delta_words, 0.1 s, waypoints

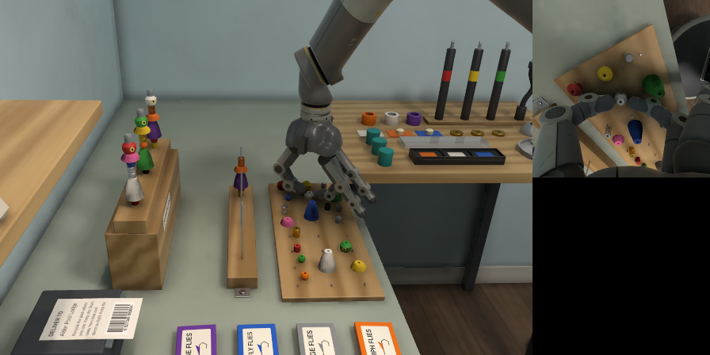R 105 527 953, 0 100 0, 89 0 -45, 21, tips 0 -23 158, 30 125 157, 0 21 160, -30 123 158. Camera 538, 1 45 89, 100 -2 0

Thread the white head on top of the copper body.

R right 0 tipaway 0 close 4t500504500i500500500m500496500r500502499
